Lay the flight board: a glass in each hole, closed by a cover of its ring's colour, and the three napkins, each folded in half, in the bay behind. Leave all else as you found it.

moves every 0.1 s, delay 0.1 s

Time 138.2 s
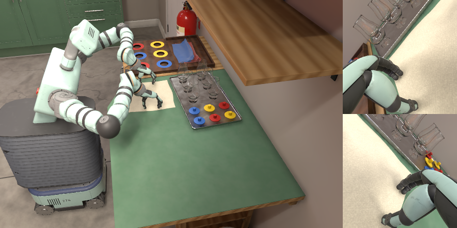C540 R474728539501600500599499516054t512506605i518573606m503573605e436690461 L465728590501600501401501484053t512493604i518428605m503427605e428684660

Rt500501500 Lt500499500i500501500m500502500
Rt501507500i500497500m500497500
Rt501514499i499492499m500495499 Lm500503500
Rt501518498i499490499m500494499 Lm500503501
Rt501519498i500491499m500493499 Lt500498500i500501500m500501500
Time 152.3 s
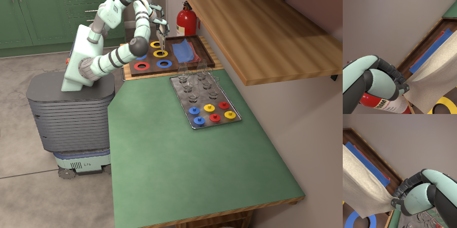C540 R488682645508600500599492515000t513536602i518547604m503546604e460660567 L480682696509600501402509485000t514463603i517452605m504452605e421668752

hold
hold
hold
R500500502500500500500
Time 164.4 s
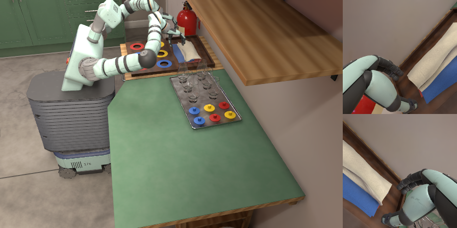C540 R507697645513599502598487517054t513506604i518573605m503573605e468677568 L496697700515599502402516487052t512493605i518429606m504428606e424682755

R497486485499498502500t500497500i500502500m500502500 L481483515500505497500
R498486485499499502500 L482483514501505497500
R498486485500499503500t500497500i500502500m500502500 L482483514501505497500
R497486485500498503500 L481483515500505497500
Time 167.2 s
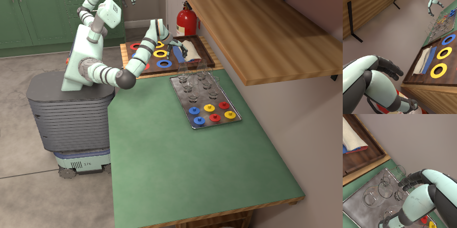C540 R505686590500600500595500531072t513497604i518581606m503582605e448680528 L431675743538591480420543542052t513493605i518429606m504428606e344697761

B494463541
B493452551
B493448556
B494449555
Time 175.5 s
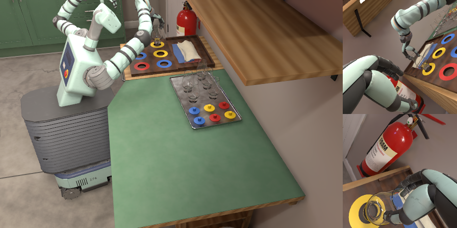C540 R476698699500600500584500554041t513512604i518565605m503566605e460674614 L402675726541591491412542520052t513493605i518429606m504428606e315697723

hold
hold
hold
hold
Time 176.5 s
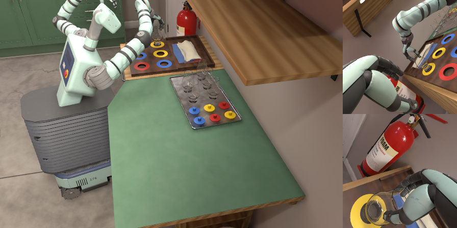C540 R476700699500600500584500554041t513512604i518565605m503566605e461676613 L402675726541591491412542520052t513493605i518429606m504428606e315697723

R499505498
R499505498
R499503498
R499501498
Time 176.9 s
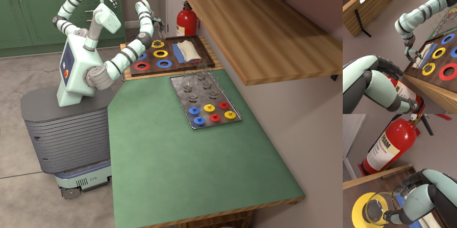C540 R476703699500600500584500554041t513512604i518565605m503566605e462677613 L402675726541591491412542520052t513493605i518429606m504428606e315697723

hold
hold
Rt500507499i499495499m501497499
Rt501500500i500500501m500499500
Rt500499500i500501500m500501500
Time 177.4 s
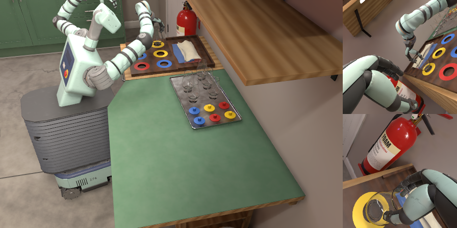C540 R476703699500600500584500554043t513511604i518566606m503566605e462677613 L402675726541591491412542520052t513493605i518429606m504428606e315697723

Rt500499500i500502500m500502500
Rt500499500i500502500m500503500
Rt500498500i500503500m500503500
Rt500492500i500509500m500508500
Rt500491500i500511500m500510500
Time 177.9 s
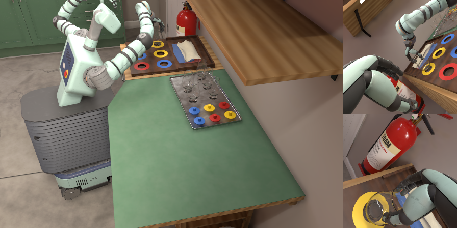C540 R476704699500600500584500554048t513508604i518569606m503569605e462677613 L402675726541591491412542520052t513493605i518429606m504428606e315697723

hold
hold
hold
hold
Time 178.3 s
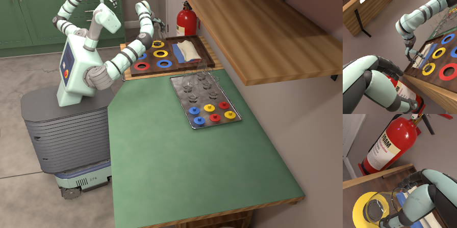C540 R476703699500600500584500554066t513500604i518579606m503578605e462677613 L402675726541591491412542520052t513493605i518429606m504428606e315697723

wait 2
R499492498
R499486498
R499480498
R500475497
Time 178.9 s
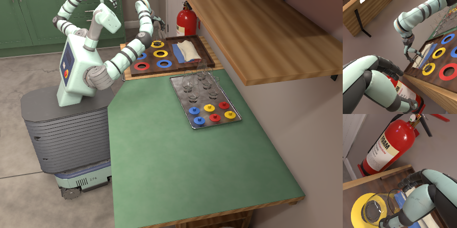C540 R476699699500600500584500554066t513500604i518579606m503578605e461675614 L402675726541591491412542520052t513493605i518429606m504428606e315697723

R502472490
R505473481
R510480470
R514488461
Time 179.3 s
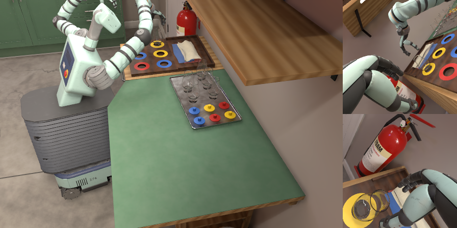C540 R479688692501600500584499554066t513500604i518579606m503578605e464670608 L402675726541591491412542520052t513493605i518429606m504428606e315697723

R515494457
R515497456
R515499455
R515499455
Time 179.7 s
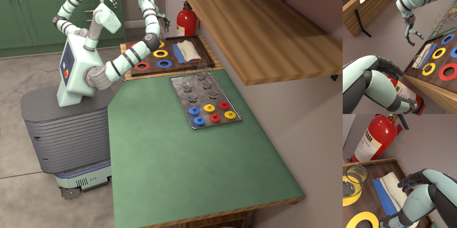C540 R486687673501600501584499554066t513500604i518579606m503578605e475669590 L402675726541591491412542520052t513493605i518429606m504428606e315697723

R516499455
R516499455
R515499455
R516499455
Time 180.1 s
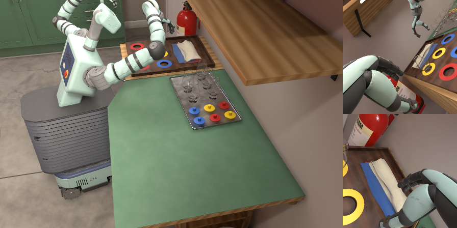C540 R492687653501600501584499554066t513500604i518579606m503578605e481671571 L402675726541591491412542520052t513493605i518429606m504428606e315697723

R516499455
R515499455
R515499456
R516499456e501511465
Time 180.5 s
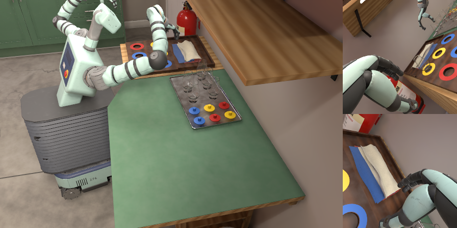C540 R499687634501600501584499554066t513500604i518579606m503578605e482674552 L402675726541591491412542520052t513493605i518429606m504428606e315697723

R516499456e499512465
R515499456e496511465
R515499456
R515499456
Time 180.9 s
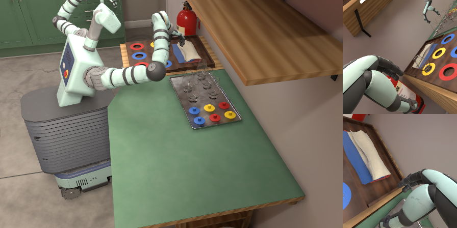C540 R506687615500600501584499554066t513500604i518579606m503578605e479678536 L402675726541591491412542520052t513493605i518429606m504428606e315697723

R515499456
R515500456
R515500456
R515500457
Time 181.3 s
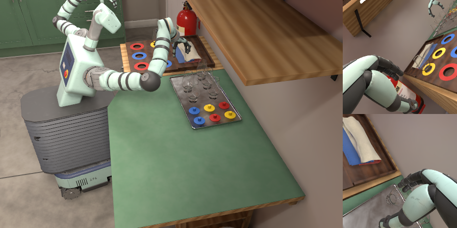C540 R513688595500600500584500555066t513500604i518579606m503578605e473681521 L402675726541591491412542520052t513493605i518429606m504428606e315697723

R515500459
R513501462
R511508468
R509515474
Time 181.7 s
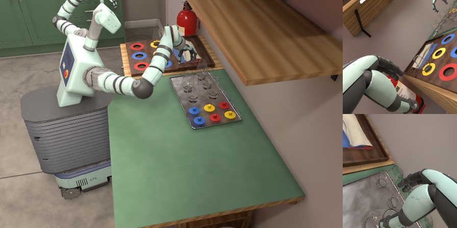C540 R519690579500600500584500554066t513500604i518579606m503578605e465682511 L402675726541591491412542520052t513493605i518429606m504428606e315697723

R505520483
R502521491
R500519496
R499517499
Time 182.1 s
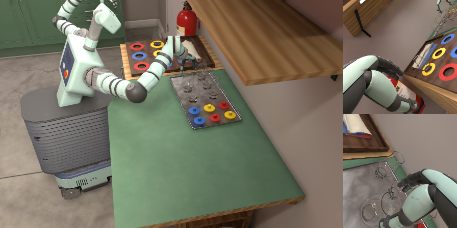C540 R521699574500600500584500554066t513500604i518579606m503578605e460683506 L402675726541591491412542520052t513493605i518429606m504428606e315697723

R499513500
R499509500
R499505499
hold
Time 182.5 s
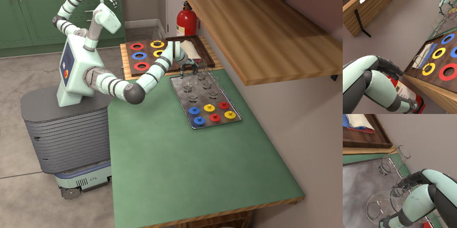C540 R521704574500600500584500554066t513500604i518579606m503578605e458683505 L402675726541591491412542520052t513493605i518429606m504428606e315697723

hold
R499498500
Rt500503500i500499499m500497500
Rt500506500i500497499m500495500
Ri500496500m500495500
Rt500505500i500494500m500495500
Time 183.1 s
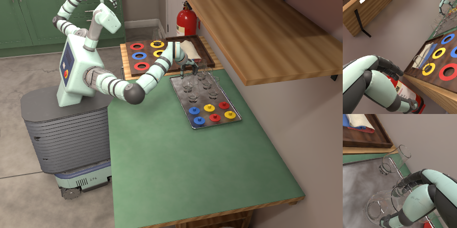C540 R521704574500600500584500554058t513504604i518576605m503574605e458683505 L402675726541591491412542520052t513493605i518429606m504428606e315697723

Rt500505500i500494500m500495500
Rt500505500i500495500m500495500
Rt500505500i500495500m500495500
Rt500505500i500495500m500495500
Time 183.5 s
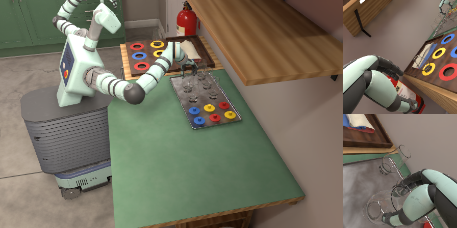C540 R521704574500600500584500554047t513510604i518569605m503569605e458683505 L402675726541591491412542520052t513493605i518429606m504428606e315697723

Rt500504500i500495500m500495500
Rt500499500i500495500m501500500
Rt500504500i500498500m500499500
Rt500511499i500496499m500498499
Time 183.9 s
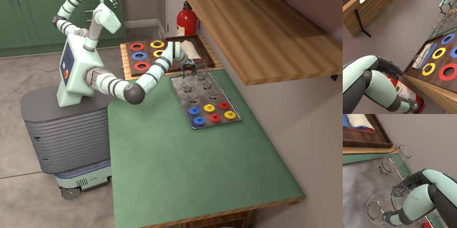C540 R521704574500600500584500554044t513510605i518566605m504567605e458683505 L402675726541591491412542520052t513493605i518429606m504428606e315697723

Rt501516498i499493499m500496499
hold
Ri499490499m500494499
Ri500490499
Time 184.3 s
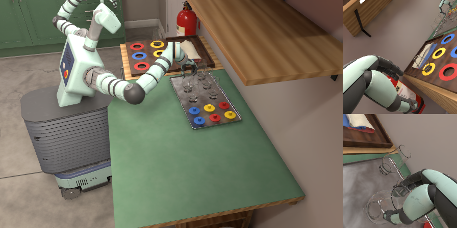C540 R521704574500600500584500554041t513512604i517566605m503566605e458683505 L402675726541591491412542520052t513493605i518429606m504428606e315697723

Rt500514498
hold
hold
R499499500
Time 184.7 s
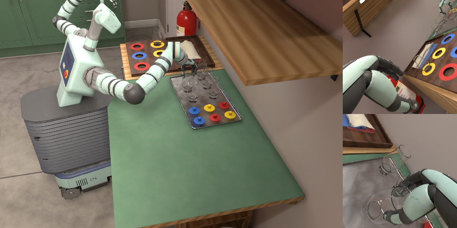C540 R521704574500600500584500554041t513512604i518566605m503566605e458683505 L402675726541591491412542520052t513493605i518429606m504428606e315697723

R499499501
hold
hold
hold
R499493499
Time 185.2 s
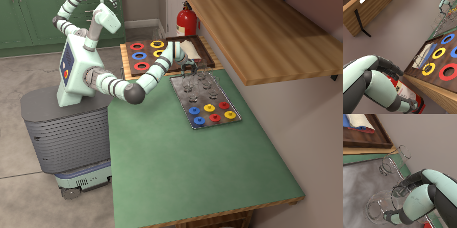C540 R521704574500600500584500554041t513512604i518566605m503566605e459683505 L402675726541591491412542520052t513493605i518429606m504428606e315697723

R499486499
R499480500
R497477503
R490478512
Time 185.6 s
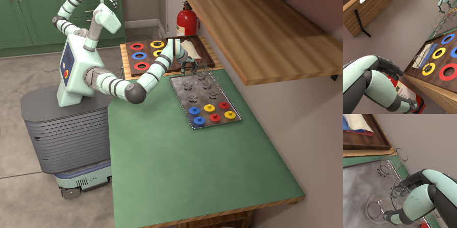C540 R521698575500600500584500554041t513512604i518566605m503566605e461683507 L402675726541591491412542520052t513493605i518429606m504428606e315697723

R484482521
R478486528
R475489532
R474493534
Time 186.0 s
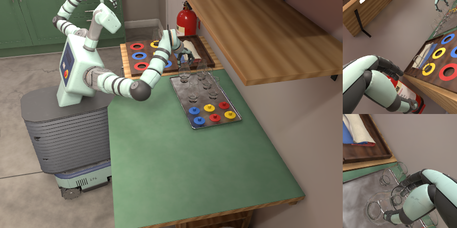C540 R513692585500600500584500554041t513512604i518566605m503566605e467682513 L402675726541591491412542520052t513493605i518429606m504428606e315697723

R473496535
R473498536
R474498536
R474498536
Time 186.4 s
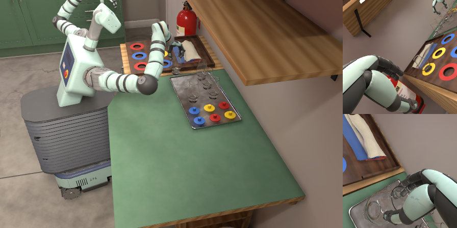C540 R502691601501600500584500554041t513512604i518566605m503566605e474680524 L402675726541591491412542520052t513493605i518429606m504428606e315697723

R474498536
R474498536
R474498536
R474498536
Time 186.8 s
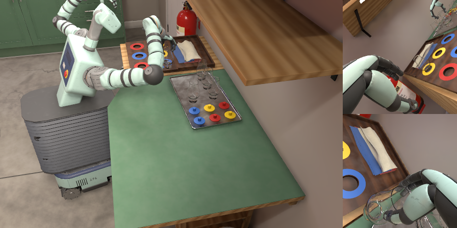C540 R491691618500600499584500554041t513512604i518566605m503566605e479675539 L402675726541591491412542520052t513493605i518429606m504428606e315697723

R474498536
R474498536
R474498536
R475498536
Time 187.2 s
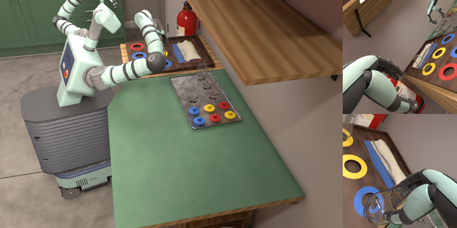C540 R480691635500600499584500554041t513512604i518566605m503566605e480669556 L402675726541591491412542520052t513493605i518429606m504428606e315697723

R475498536
R475498535e495495541
R474498535
R474498536
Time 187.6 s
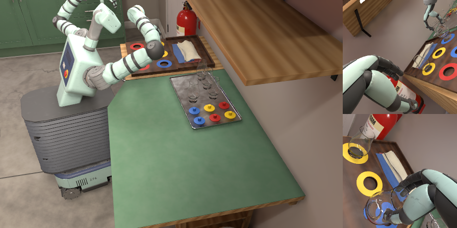C540 R469691651500600499584500554041t513512604i518566605m503566605e477664574 L402675726541591491412542520052t513493605i518429606m504428606e315697723

R475498536
R476499535
R476500535t502514498i499491499m501495499e484502539
R477499533
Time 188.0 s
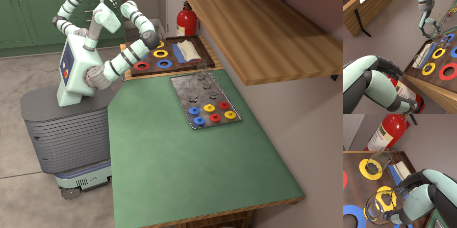C540 R458691668500600499584500554041t513512604i518566605m503566605e470661591 L402675726541591491412542520052t513493605i518429606m504428606e315697723

R479499531
R481499528
R482500525
R484501521
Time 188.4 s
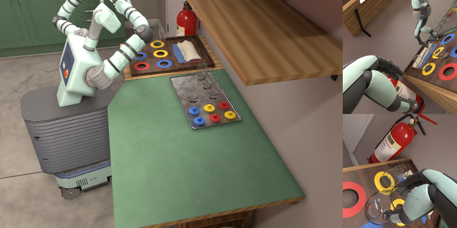C540 R450692682500600499584500554041t514512605i518566605m504566605e461661604 L402675726541591491412542520052t513493605i518429606m504428606e315697723

R487502518
R490504514
R492507510
R495508506
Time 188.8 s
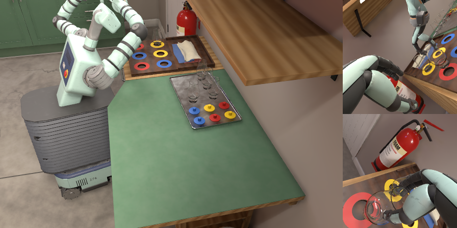C540 R444695691500600499584500554041t514512605i518566605m504566605e456663611 L402675726541591491412542520052t513493605i518429606m504428606e315697723

R496506503
R498502501
hold
hold
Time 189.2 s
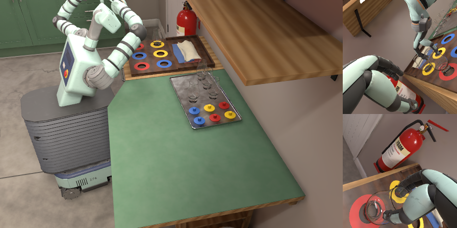C540 R443697693500600500584500554041t514512605i518566605m504566605e455664612 L402675726541591491412542520052t513493605i518429606m504428606e315697723

Rt500514498
hold
hold
R500498497
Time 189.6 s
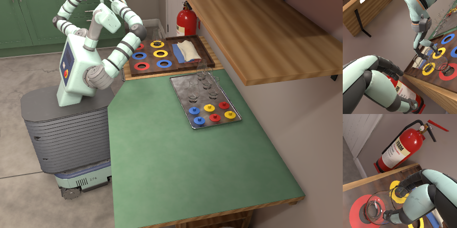C540 R443697693500600500584500554041t513512605i518566605m504566605e455664612 L402675726541591491412542520052t513493605i518429606m504428606e315697723

hold
hold
hold
R498501499
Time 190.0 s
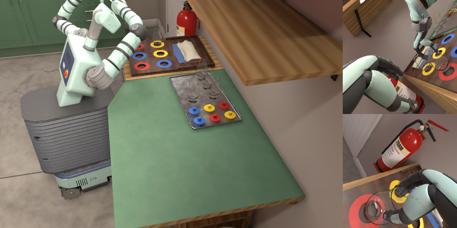C540 R443697692500600500584500554041t513512605i518566605m504566605e456664612 L402675726541591491412542520052t513493605i518429606m504428606e315697723

R498504499
R499506498
R499507498e504510503
R499507499
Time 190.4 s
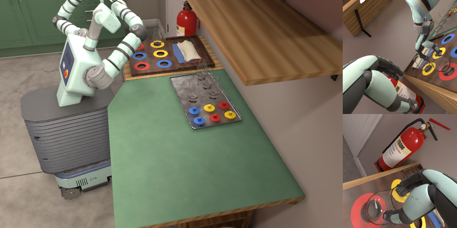C540 R443701692500600500584500554041t513512605i518566605m504566605e457666612 L402675726541591491412542520052t513493605i518429606m504428606e315697723

R499506499
R499503498
R499501498
hold
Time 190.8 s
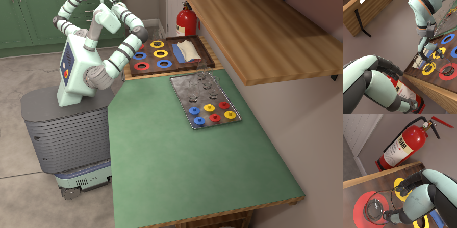C540 R443703692500600500584500554041t513512605i518566605m504566605e457668613 L402675726541591491412542520052t513493605i518429606m504428606e315697723

R500499499
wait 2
Rt499511499i500493499m500496500
Rt500504500i500498500m500499500
Rt500499500i500501500m500501500
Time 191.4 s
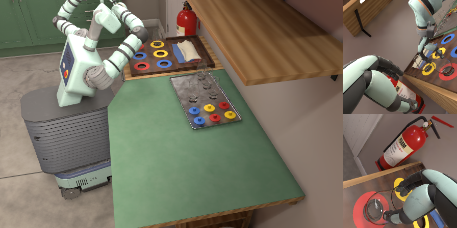C540 R443703692500600500584500554042t513511605i518566605m503566605e457668613 L402675726541591491412542520052t513493605i518429606m504428606e315697723

Rt501499500i500502500
Rt500499500i500502500m500502500
Rt500498500i500503500m500503500
Rt500495500i500505500m500506500
Rt500490500i500510500m500510500
hold
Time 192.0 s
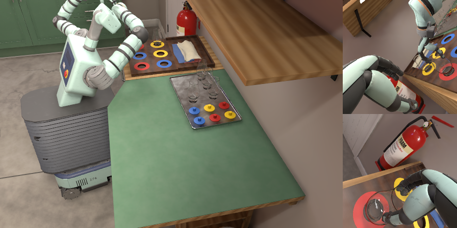C540 R443704692500600500584500554052t513507605i518571605m503571605e457668613 L402675726541591491412542520052t513493605i518429606m504428606e315697723

hold
Rt500498500
Rm500501500
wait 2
R499492498
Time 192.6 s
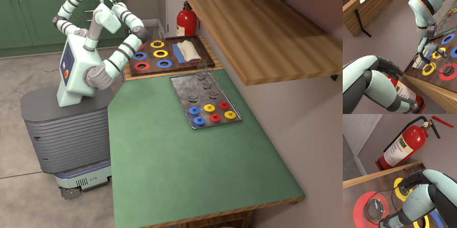C540 R443703692500600500584500554066t513500605i518578605m503578605e457668613 L402675726541591491412542520052t513493605i518429606m504428606e315697723

R499486498
R499480498
R500475498
R507472493
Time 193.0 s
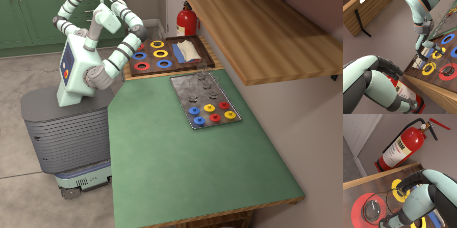C540 R443697692500600500584500554066t513500605i518578605m503578605e455664612 L402675726541591491412542520052t513493605i518429606m504428606e315697723

R514473486
R523480478
R529488472
R533494469
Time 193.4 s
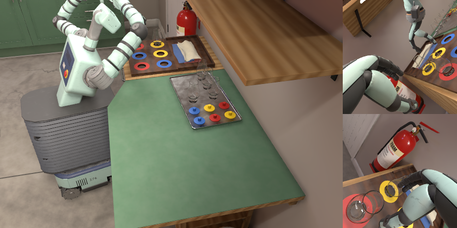C540 R451688685500600500584500554066t513500605i518578605m503578605e461660603 L402675726541591491412542520052t513493605i518429606m504428606e315697723

R534497469e527509472
R533498469e526513472
R534499468
R534499468
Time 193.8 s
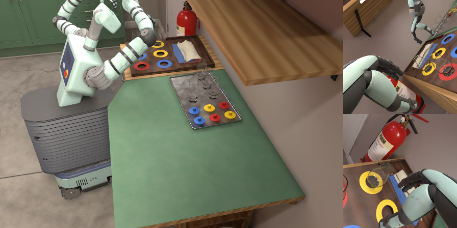C540 R466687672500600500584500555066t513500605i518578605m503578605e473664589 L402675726541591491412542520052t513493605i518429606m504428606e315697723

R534499468
R534498468
R534498468
R533499469
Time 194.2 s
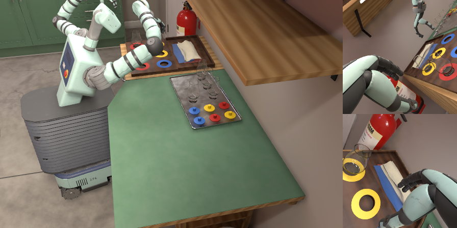C540 R481687658500600500584500554066t513500605i518578605m503578605e479669574 L402675726541591491412542520052t513493605i518429606m504428606e315697723

R533499469e511516474
R534499469e509518475
R535499468
R533498468
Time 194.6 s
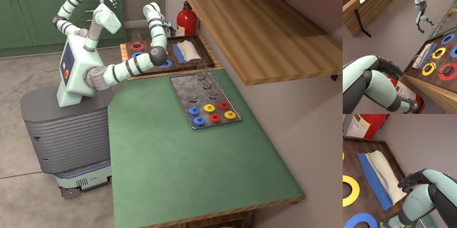C540 R497687644500600500584500555066t513500605i518578605m503578605e483675561 L402675726541591491412542520052t513493605i518429606m504428606e315697723

R533500468
R534499469
R534499469
R534499469
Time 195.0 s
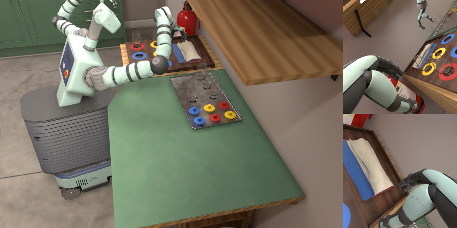C540 R512688630500600500584500555066t513500605i518578605m503578605e484680551 L402675726541591491412542520052t513493605i518429606m504428606e315697723

R534499468
R533499468
R533500469
R531501471
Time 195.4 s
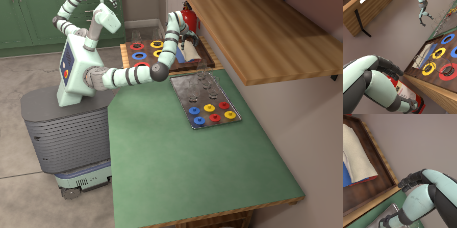C540 R527688616500600500584500555066t513500605i518578605m503578605e483683544 L402675726541591491412542520052t513493605i518429606m504428606e315697723

R529502472
R524508476
R519515481
R513519488
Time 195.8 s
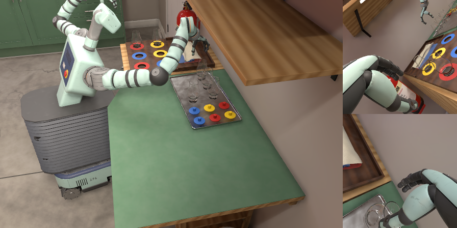C540 R539691605500600500584500555066t513500605i518578605m503578605e483687541 L402675726541591491412542520052t513493605i518429606m504428606e315697723

R506521493
R501519497
R499516499
R499513499
